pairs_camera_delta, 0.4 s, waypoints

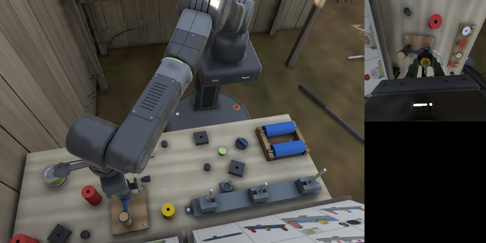R -156 156 625, -2 55 83, -36 -78 51, 35. Camera 750, 1 -55 -83

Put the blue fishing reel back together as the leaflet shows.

position x=-1 y=+0 z=-1 rotation rx=+0.1 ry=-1.2 rz=-2.0 grip=-20
